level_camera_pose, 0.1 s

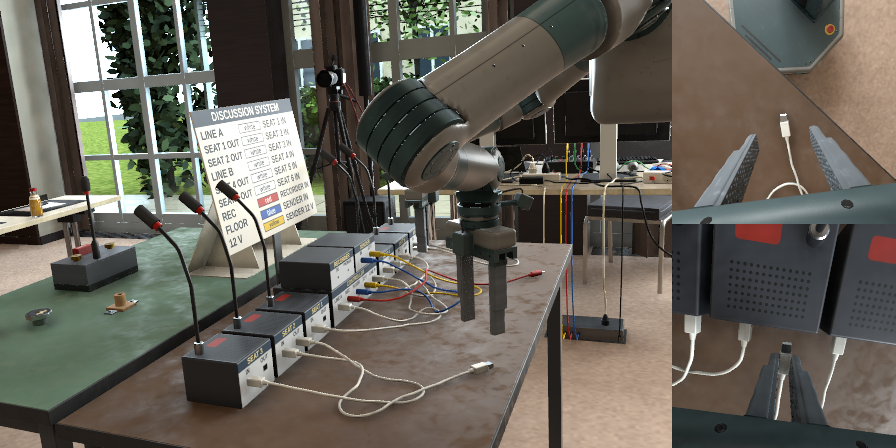R 198 464 1763, 0 100 0, 41 0 91, 14. L 216 424 1097, 0 100 0, 45 0 -89, 68. Base. Camera 516, -2 21 98, 100 8 0
R549616691500600500541500591014 L554606524500600500545500411068 B500500500

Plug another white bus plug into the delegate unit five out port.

R546618692500600500541500591000
